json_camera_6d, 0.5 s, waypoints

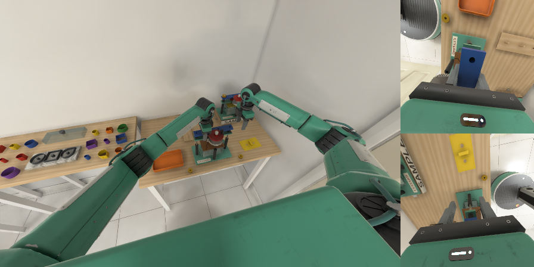R 239 -56 787, 1 66 75, 26 72 -64, 58. L 20 14 779, -1 66 75, -25 -73 64, 36. Base. Camera 1587, 0 -66 -75
{"right": {"position": [0.239, -0.056, 0.787], "rotation": [0.966, -0.198, 0.168, 0.260, 0.723, -0.640], "gripper": 0.058}, "left": {"position": [0.020, 0.014, 0.779], "rotation": [-0.968, 0.181, -0.175, -0.252, -0.729, 0.637], "gripper": 0.036}, "base": [0.000, 0.000, 0.000]}

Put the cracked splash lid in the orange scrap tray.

{"right": {"position": [0.231, -0.053, 0.786], "rotation": [0.966, -0.199, 0.166, 0.259, 0.724, -0.639], "gripper": 0.058}, "left": {"position": [0.003, -0.006, 0.749], "rotation": [-0.968, 0.187, -0.169, -0.252, -0.726, 0.640], "gripper": 0.026}, "base": [0.000, 0.000, 0.000]}
